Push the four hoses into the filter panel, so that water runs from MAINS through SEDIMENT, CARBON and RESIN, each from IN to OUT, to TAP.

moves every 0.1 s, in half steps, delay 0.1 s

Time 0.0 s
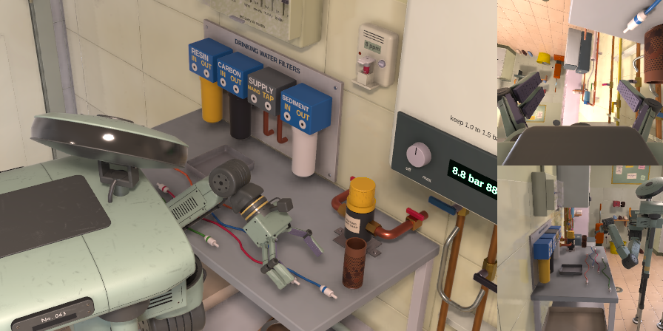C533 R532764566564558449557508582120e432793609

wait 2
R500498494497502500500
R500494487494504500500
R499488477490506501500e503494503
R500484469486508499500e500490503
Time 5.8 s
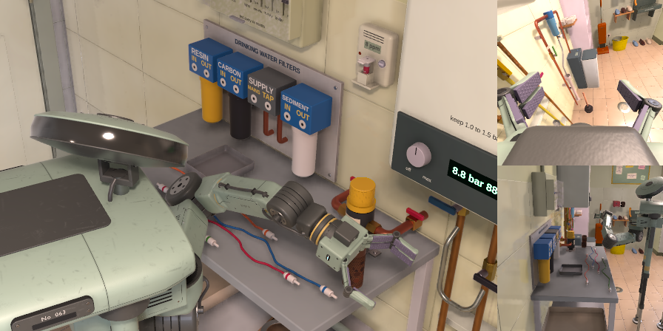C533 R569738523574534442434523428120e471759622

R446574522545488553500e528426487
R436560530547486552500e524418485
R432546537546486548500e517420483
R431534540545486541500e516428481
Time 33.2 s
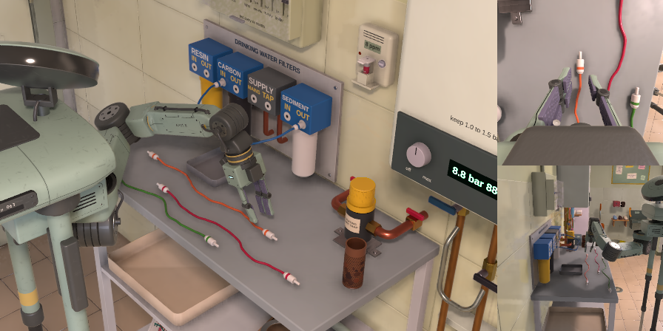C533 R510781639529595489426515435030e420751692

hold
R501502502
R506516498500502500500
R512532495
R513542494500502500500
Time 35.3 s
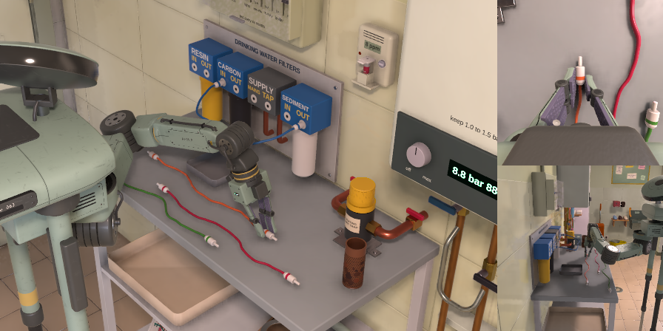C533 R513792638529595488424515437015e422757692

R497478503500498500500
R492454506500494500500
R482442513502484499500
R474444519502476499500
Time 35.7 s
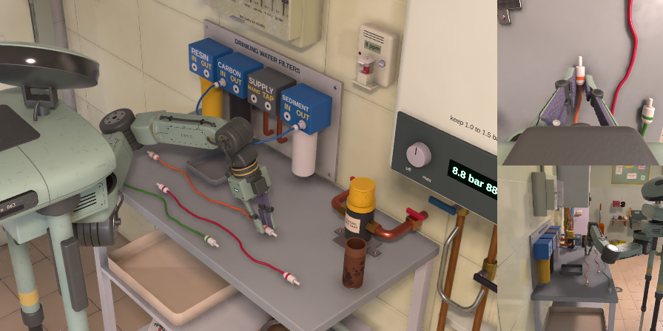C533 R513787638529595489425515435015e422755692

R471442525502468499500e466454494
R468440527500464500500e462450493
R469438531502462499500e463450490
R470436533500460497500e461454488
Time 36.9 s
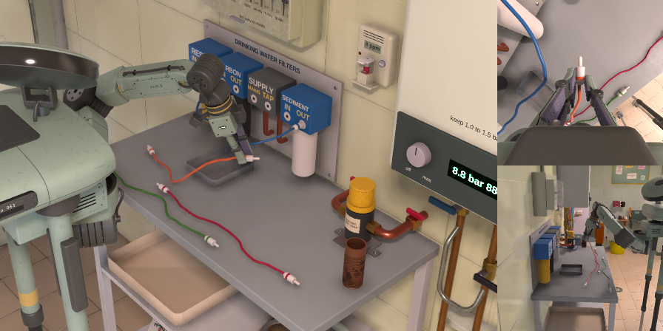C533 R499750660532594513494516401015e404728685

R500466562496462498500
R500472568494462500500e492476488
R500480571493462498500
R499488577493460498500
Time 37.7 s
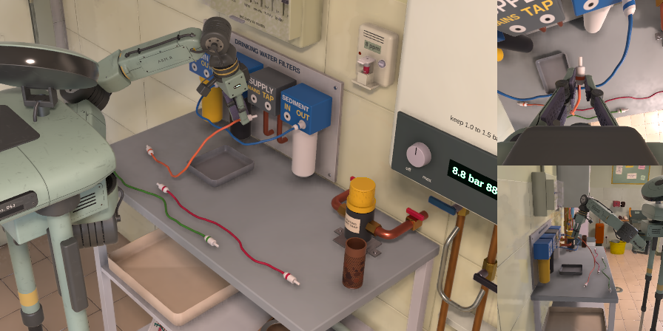C533 R499741689523596518548505412015e404721682

R524514550496472498500e527494501
R524512532497478497500
R516506516
R507502505
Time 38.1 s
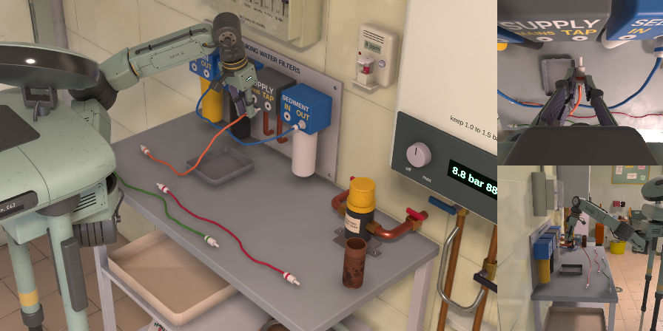C533 R504744701520596519566501425015e409720683

R503500500500500500500
hold
hold
hold
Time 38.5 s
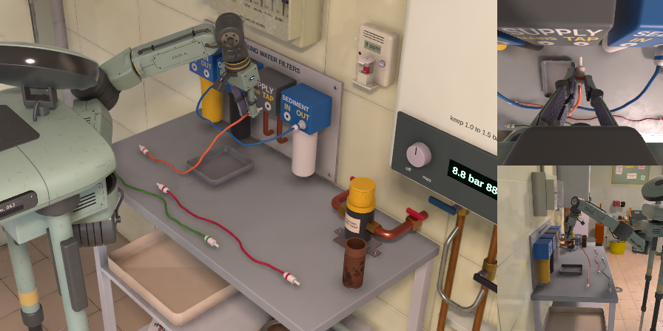C533 R505744701520596519567501426015e410720683

R499500498
R505500503
R516500513
R523500517
R520500517
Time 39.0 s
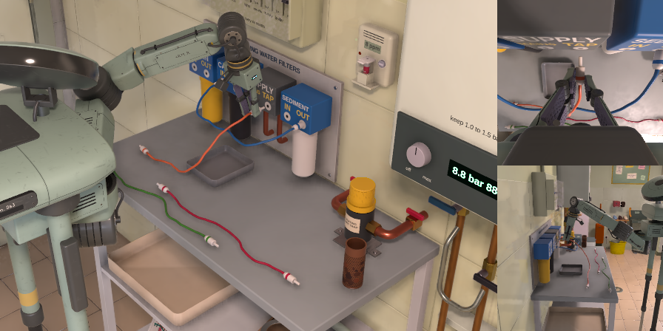C533 R507744703520596519567501426015e411721683

R519500516502500499500
R521500519503500497500
R524502522505500496500
R529504525508500494500
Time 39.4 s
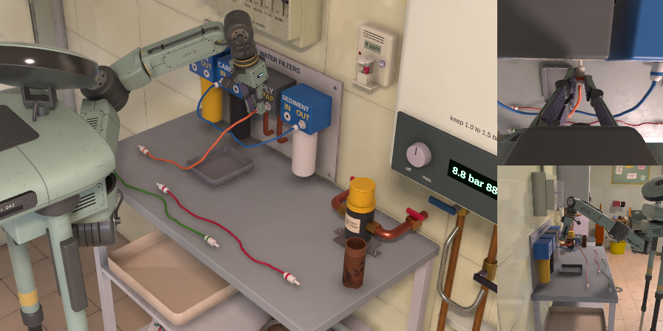C533 R510744706520596519567501426015e416721683

R528504524e510498499
hold
R521504519
hold
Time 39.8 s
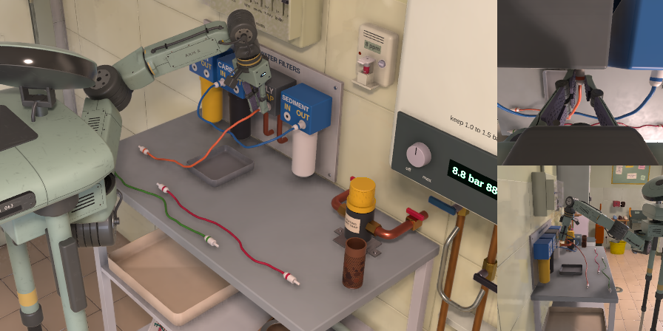C533 R511744707519596520566502425015e418721683

hold
R509502508503500495500
R500500500502500499500
R497500497
hold
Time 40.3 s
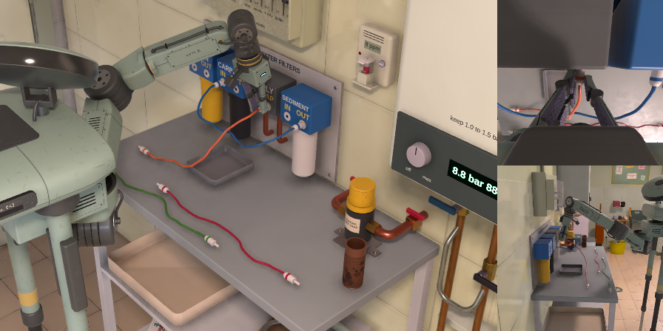C533 R511744707519596520566502425015e418720683

R499500498500500500500
hold
hold
R499500498500500500510
R499500498500500500506
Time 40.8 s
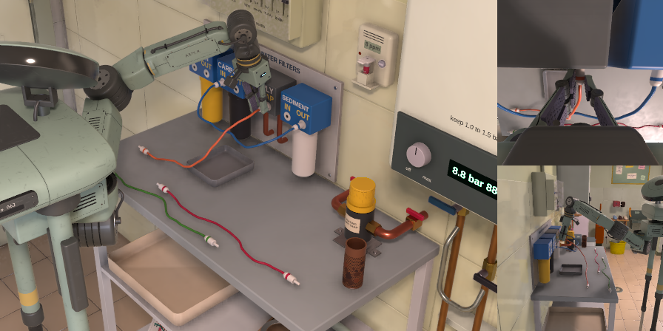C533 R511744707519596520566502425015e417721683

hold
hold
hold
hold
R489480493500498500509
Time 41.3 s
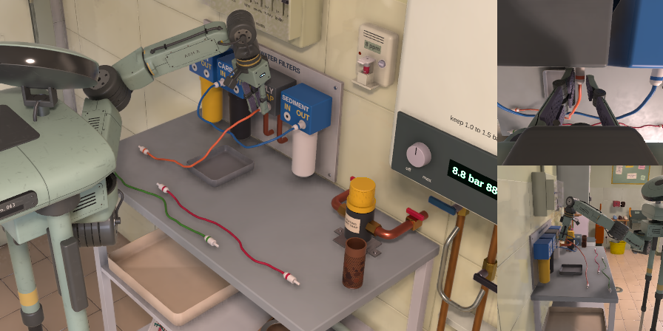C533 R511744707519596520566502425021e417721683

R478462487500496500500
R463460490500490497500e471478488
R450476500500484497500e454484489
R432490510502474496500e437492490
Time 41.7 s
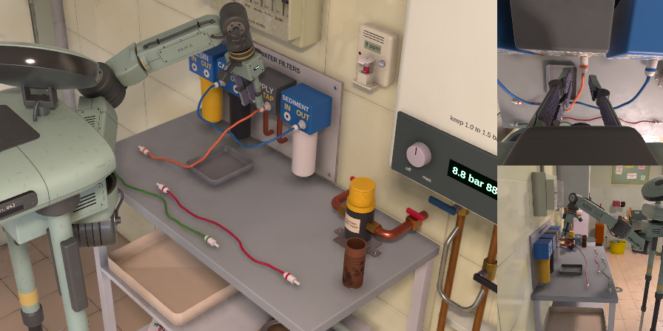C533 R506738705520596521570502429030e414718682

R421498515500468494500e426498490
R412502517500464494500e420502486
R406506519500462494500e419502482
R407510521500460497500e430518488
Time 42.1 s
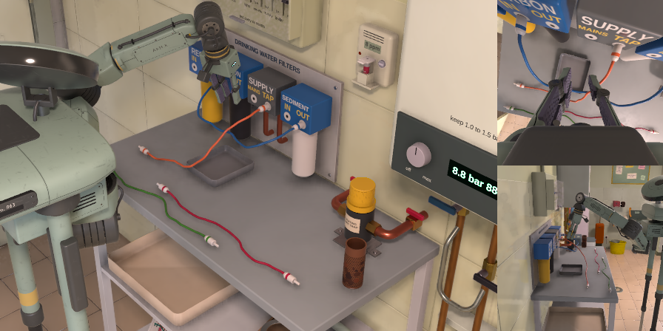C533 R489737708518595527585499447030e399717679

R410512521502462499500e439530496
R410514521502462499500
R412518522502462499500
R416526524500460500500
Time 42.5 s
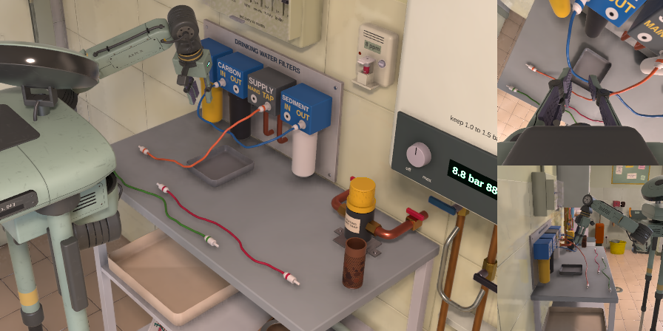C533 R470740713512594532596497472030e385721677

R426532524498460501500
R433540523496462501500e462508483
R440546522496462501500e467506483
R444552524494462502500e473498481
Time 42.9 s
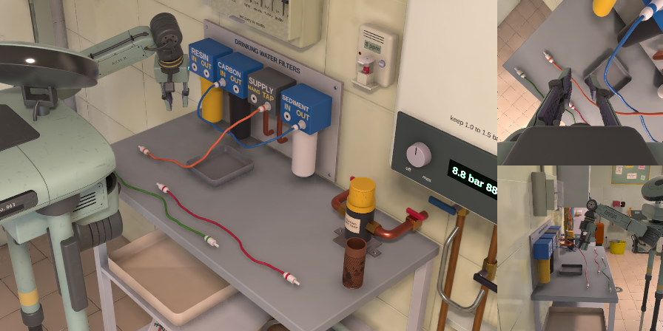C533 R455747718503594533600497500030e374724673

R450558524493462504500e480500486
R454562523493462504500e485508494
R460564524493462504500e491514502
R461566525493462504500
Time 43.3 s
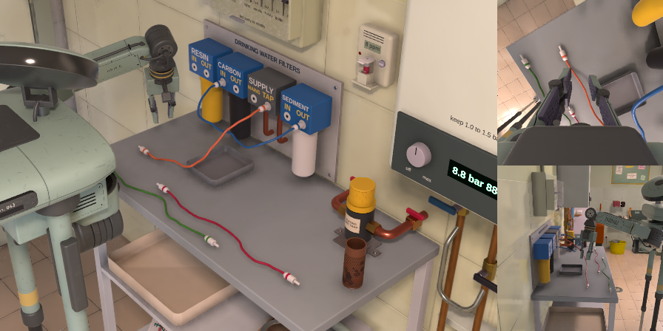C533 R444759723492596528596500528030e370725671

R463566524494464505500
R468568521494464508500
R473566518495466510500
R482552513496474508500e512508511
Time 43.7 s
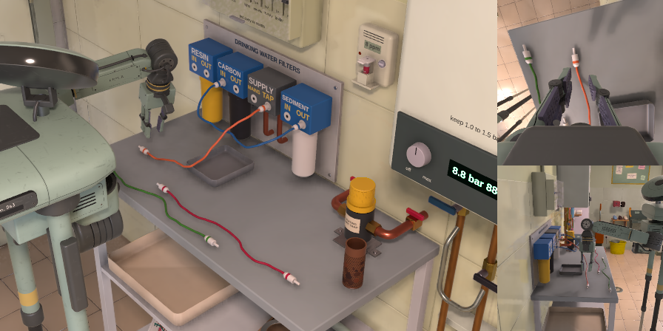C533 R437774728482596519585506552030e369729673

R486538509498482507500
R493518504500490506500
hold
R502500499
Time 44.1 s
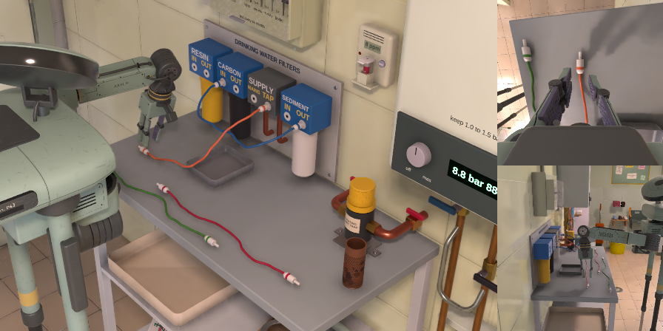C533 R434780729475596515578510562030e372731675

hold
R500502500
R495516504
R490532506
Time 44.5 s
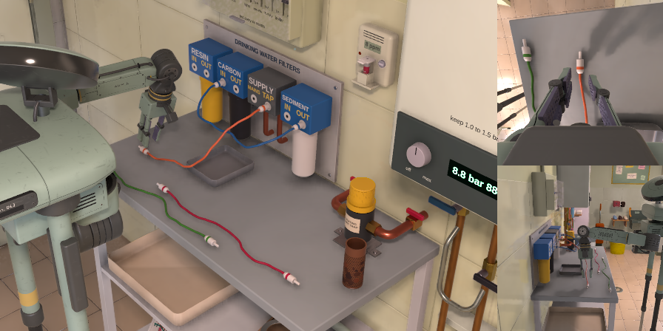C533 R434781729475596516578510562030e372731675

R488542508
R490544506
R490538506
R492528506
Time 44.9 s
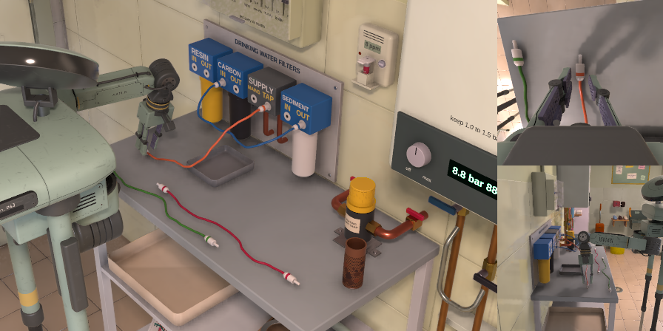C533 R432789731475596515578511561030e370735675

R495514504e496500498
hold
hold
hold
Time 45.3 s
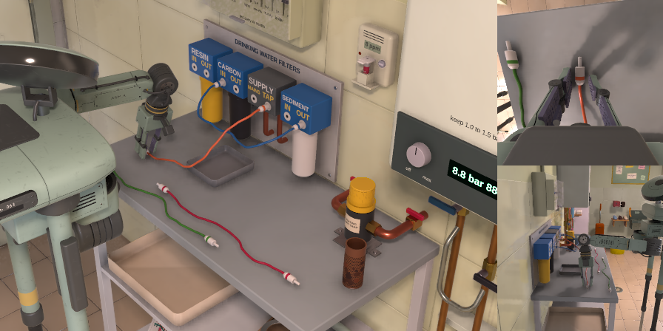C533 R432792731475596516578510562030e369736675

R500504500500500500470
hold
hold
R499502498
hold
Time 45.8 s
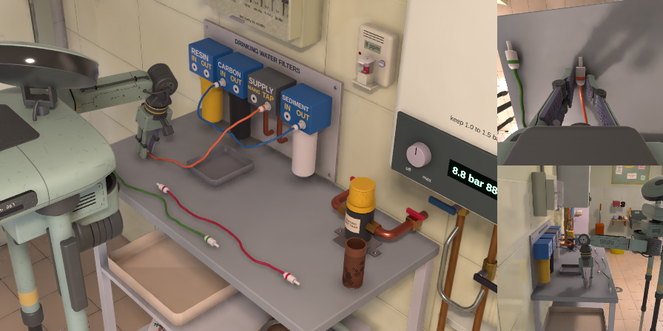C533 R431792731475596516578510562018e369736675

hold
hold
hold
hold
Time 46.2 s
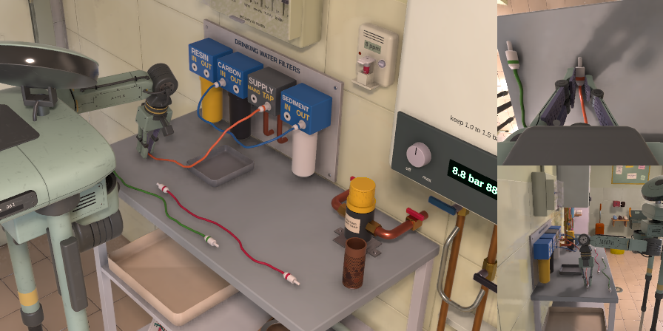C533 R431792731475596516578510561015e369736675

hold
hold
hold
R504478502502502499500
R507456502502504499500
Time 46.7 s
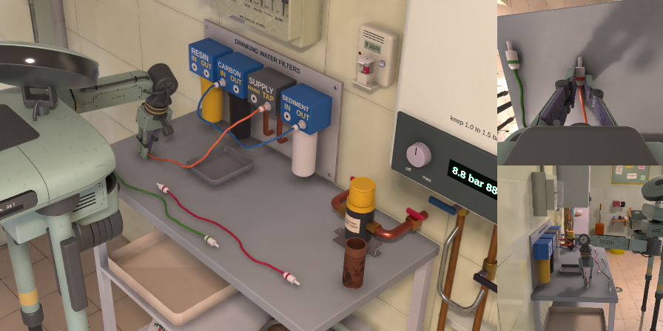C533 R431792731475596516578510561015e369736675

R508446504503510497500
R511452507506520498500
R515452511506528498500e497480490
R520452514506534498500e501480492
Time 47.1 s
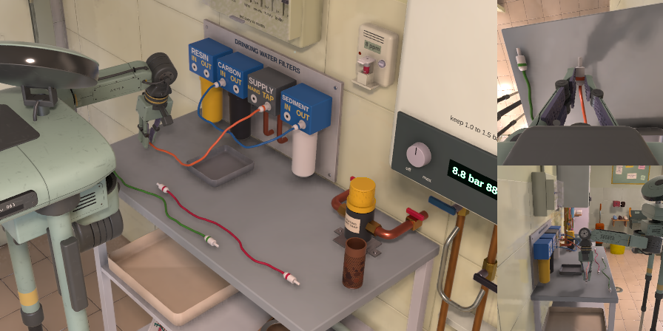C533 R433782732478596520583508555015e369733674

R524454516505536496500
R524460516503538497500
R525460518503538497500
R527464519504538499500
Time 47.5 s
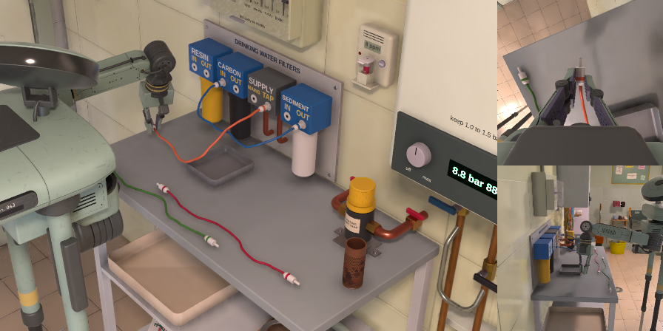C533 R438773735486595527594504533015e369731673

R527466519504538499500
R528468518503538500500e511494504
R528464518503538500500e512492505
R527464516503538500500e514494507
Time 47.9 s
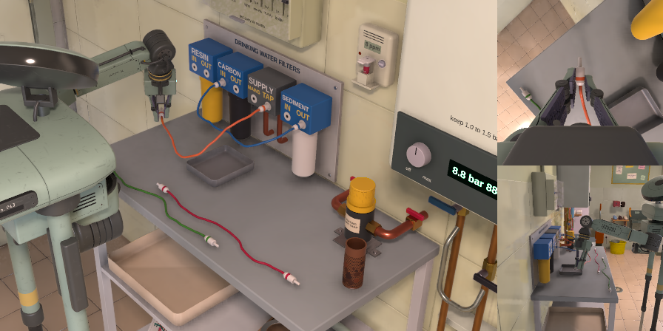C533 R443765739495595532600503505015e371730674

R526462515501538502500e516494507
R526462515500538503500e521494509
R526458515500536503500e523490509
R524456513500536503500
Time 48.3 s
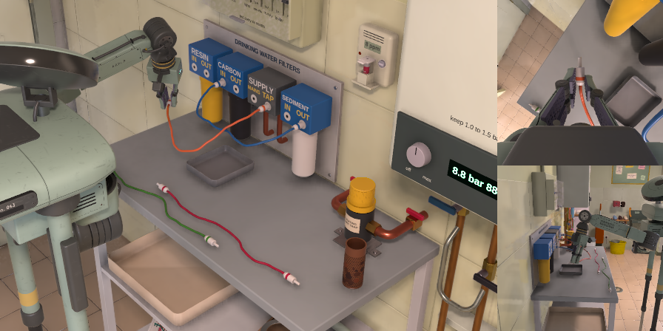C533 R449757742503594533597505478015e375729676

R522456510498538504500
R522456510497538505500
R525456511495538504500
R526462512495536504500
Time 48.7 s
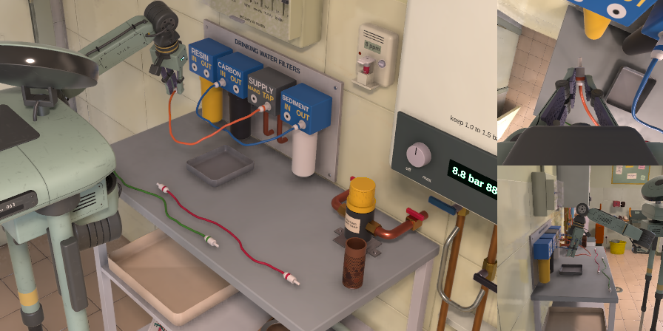C533 R454748745509595530588507452015e381727678

R527476516497536503500
R529492522498536501500e537498513
R527504522500528500500
R520506517502520499500
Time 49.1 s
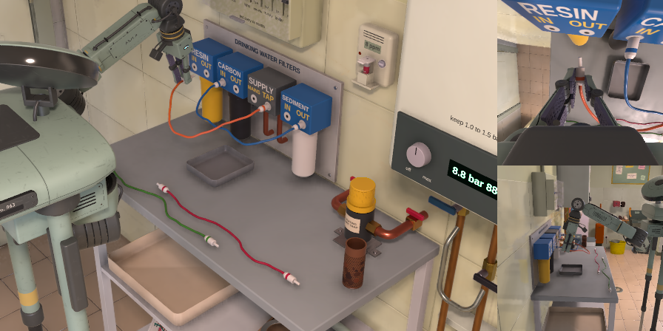C533 R459743748514596524572506431015e390726681

R511506509
R503502503500504500500
hold
hold
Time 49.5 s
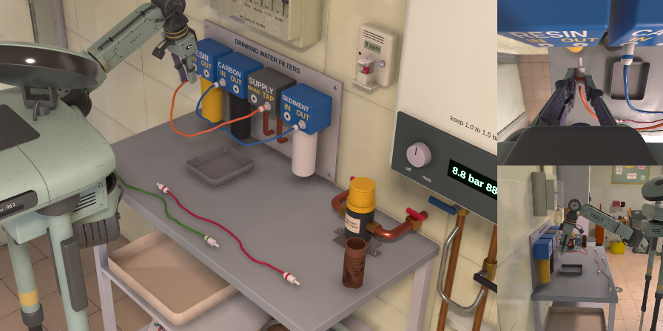C533 R462744750517596523565506425015e393727682

hold
R512500508
R521500516
R524500519
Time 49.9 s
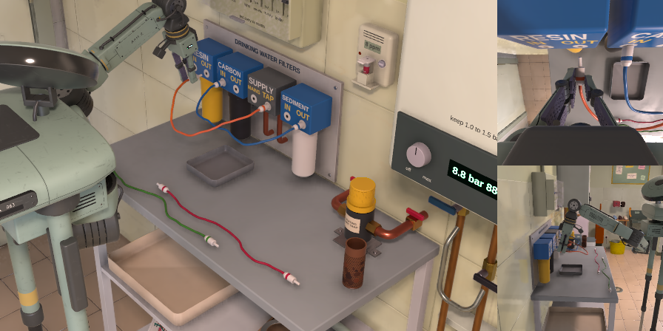C533 R463744751517596522565506424015e394726683

R519500516502500499500
R520500517503500497500
R522502520505500496500
R527502522505500496500
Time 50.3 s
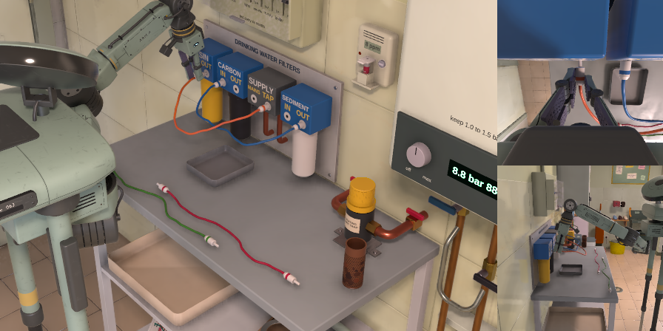C533 R467744755517596523565506424015e399727684

R529504525506500495500
R528504524508500494500
R527504522
hold
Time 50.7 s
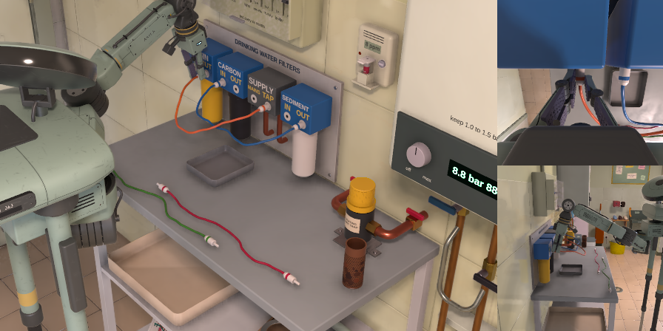C533 R469744756517596523565506424015e403727685

hold
R509502508505500496500e492496496
R500500500502500499500e488492495
R499500498
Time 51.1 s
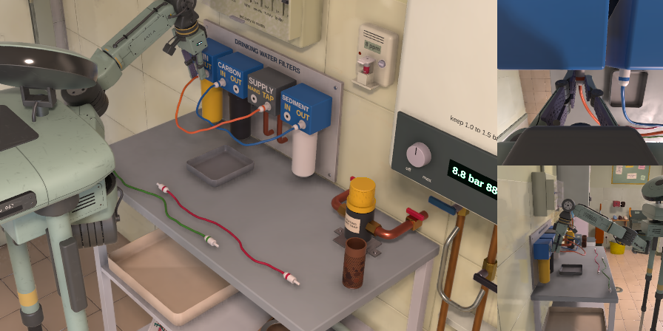C533 R469744756517596523565506424015e403726685

R499500498500500500500
hold
hold
R500500497500500500510
R500500497500500500506
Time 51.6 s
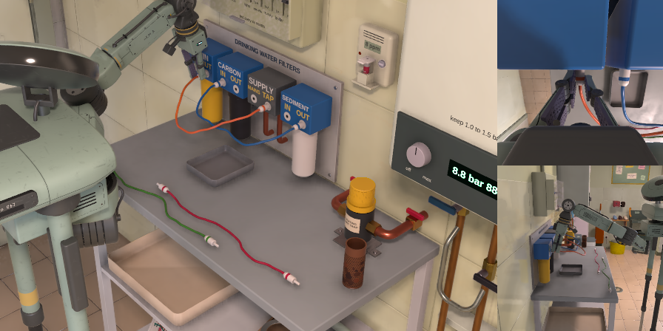C533 R469744756517596523565507424015e402726684

hold
hold
hold
hold
R494478490500502500509
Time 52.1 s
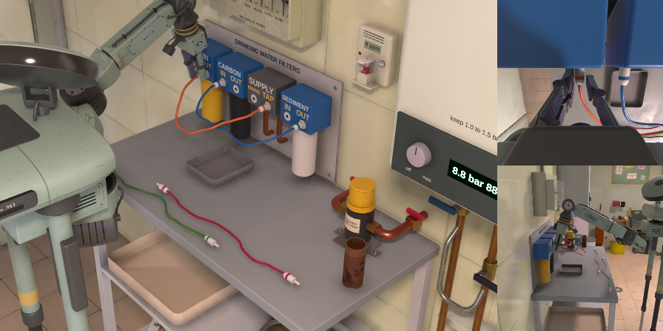C533 R469744756517596523565507424021e402726684

R489460475
R494456450504508502500
R505468428507514505500
R515480409509520508500e453484479
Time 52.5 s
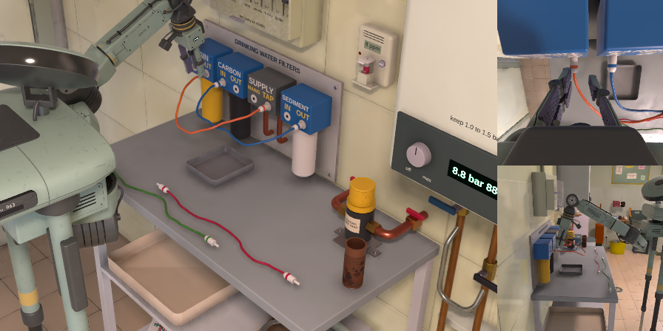C533 R468737749517595524562509422030e399723683

R522488393511524507500e452484478
R525494384511526507500e458490481
R528500385508528506500e470494486
R531506385505530506500e479496491
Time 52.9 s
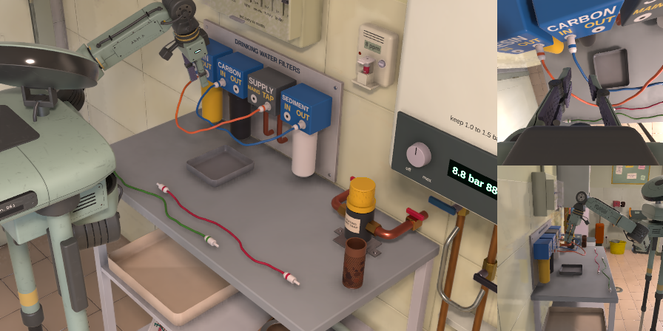C533 R472734727517594529548518414030e389721678

R532510386502530506500e488500495
R534516385502532506500e494502500
R533520391503532503500e500506503
R536526391501532502500e505508506
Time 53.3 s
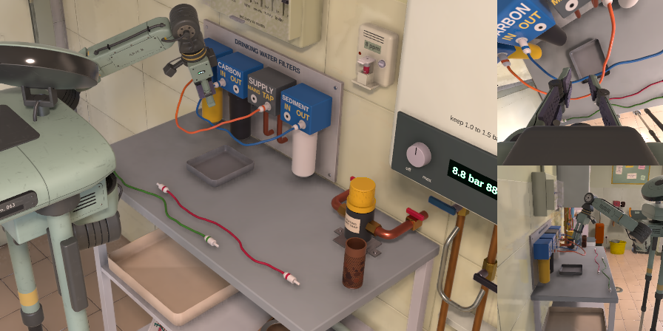C533 R478737703519594529527524407030e386720677

R539530391500532503500e513508510
R540534390498532501500e520508512
R540538395500532500500e524510513
R540538395499532498500e531510515
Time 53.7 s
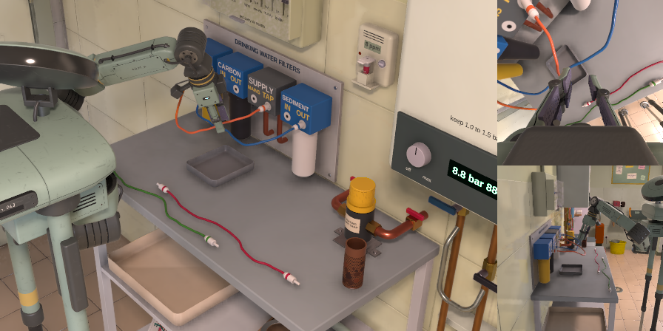C533 R486743680525593526505525403030e388721678

R540538395498534501500e540506516
R543540393498534501500e548504517
R541540397498532501500e554502514
R541540397496532501500e573516522
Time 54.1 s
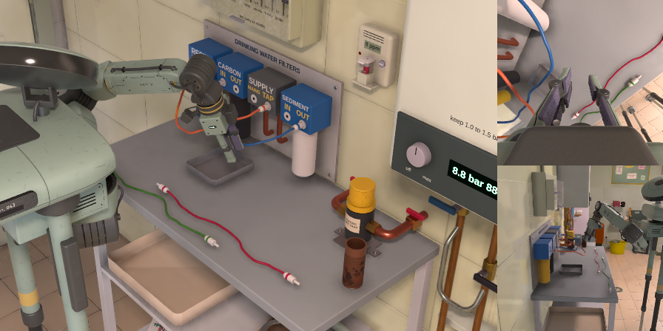C533 R494751659530593520483526405030e396722681

R543540396496532501500e590528526
R544540400496532501500
R545542399496532501500
R543540399494532502500
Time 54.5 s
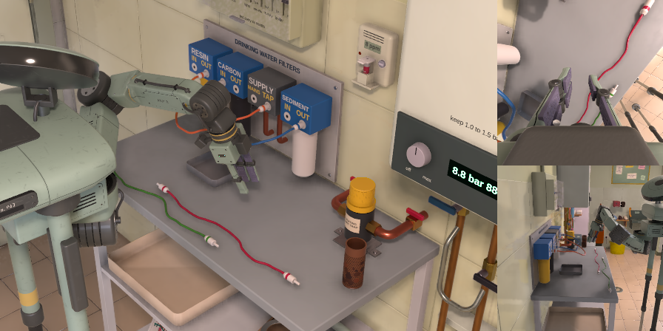C533 R503760637532594511461523411030e413725685

R544540397494532502500e604520499
R545540399494532502500e614534495
R545542402491530502500e606534489
R545544404491530502500e594524481
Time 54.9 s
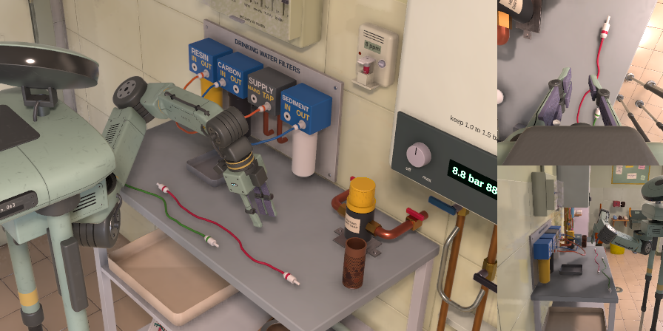C533 R512768616531595500441519422030e435729685

R543546411493530501500e584524479
R534546438494524500500e559528486
R524544464494518500500e536528493
R514526488496510498500
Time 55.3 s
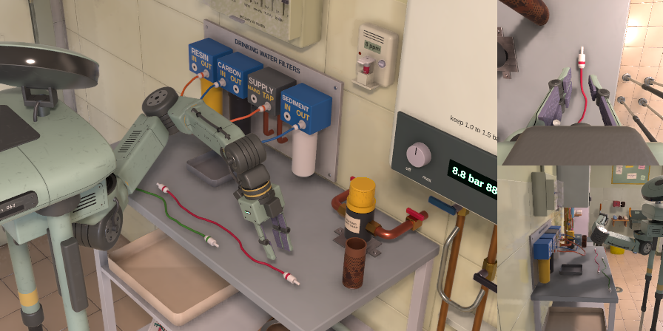C533 R520778600529595490427515433030e453734680

R506508498
hold
hold
hold
R504516499
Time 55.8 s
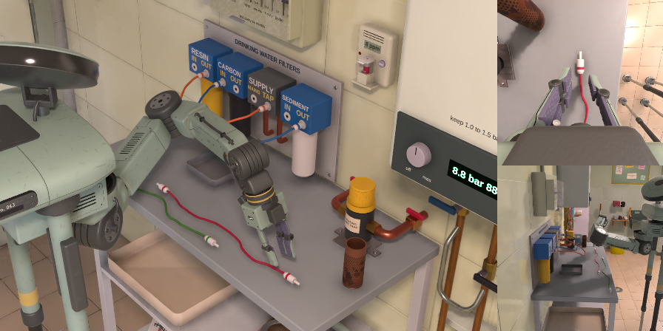C533 R521780599529595488425515435030e454737680

R509534495500502500500
R512544492
R513546494
R512538495
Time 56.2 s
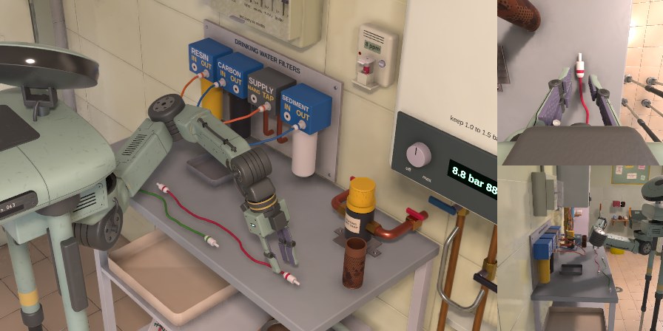C533 R523786598529595488424515436030e456739680

R507528496
R503514497
R502506499
R503506500500500500470
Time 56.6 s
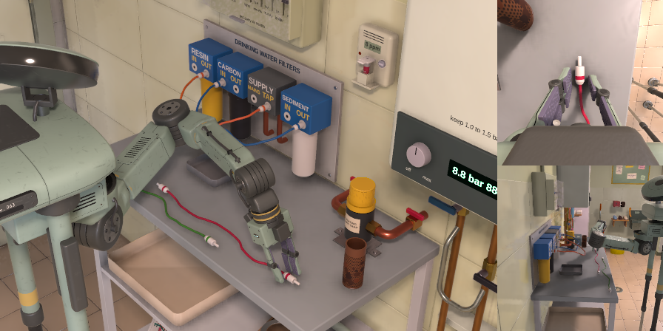C533 R524791597529595488424515436030e458742680

hold
R501506502502500499500
hold
R501504502
